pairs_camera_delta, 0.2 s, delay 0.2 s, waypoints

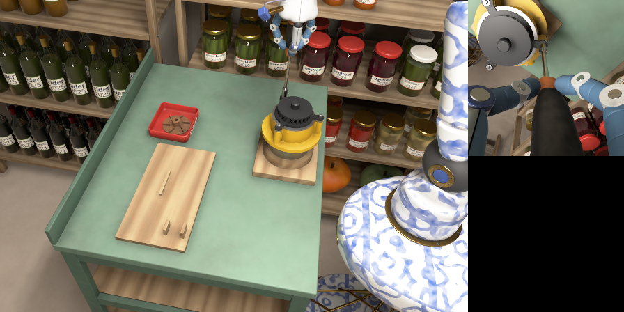R 137 -260 1007, -3 63 78, 2 -78 63, 18, tips 0 -14 145, 17 9 145, -16 9 145. Base. Camera 879, 3 -68 -73

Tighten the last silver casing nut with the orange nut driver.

position x=-3 y=+0 z=+3 rotation rx=-2.4 ry=+38.1 rz=+41.7 grip=-14 thumb thumb_x=+0 thumb_y=+6 thumb_z=-3 index index_x=-27 index_y=-5 index_z=-15 middle middle_x=+27 middle_y=-6 middle_z=-15 | base forward=+0 left=+0 turn_left=+0.0
